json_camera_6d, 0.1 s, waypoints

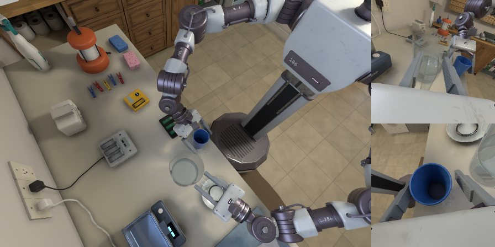R 69 76 760, 55 69 47, -58 72 -37, 98. L 50 189 615, -78 -55 30, 63 -69 36, 44. Camera 760, 7 -41 -91
{"right": {"position": [0.069, 0.076, 0.760], "rotation": [0.597, 0.070, -0.799, -0.583, 0.722, -0.373], "gripper": 0.098}, "left": {"position": [0.050, 0.189, 0.615], "rotation": [-0.009, -0.467, -0.884, 0.627, -0.691, 0.359], "gripper": 0.044}}

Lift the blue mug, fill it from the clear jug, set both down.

{"right": {"position": [0.069, 0.076, 0.759], "rotation": [0.599, 0.068, -0.798, -0.582, 0.721, -0.376], "gripper": 0.098}, "left": {"position": [0.050, 0.190, 0.615], "rotation": [-0.009, -0.467, -0.884, 0.627, -0.691, 0.358], "gripper": 0.044}}
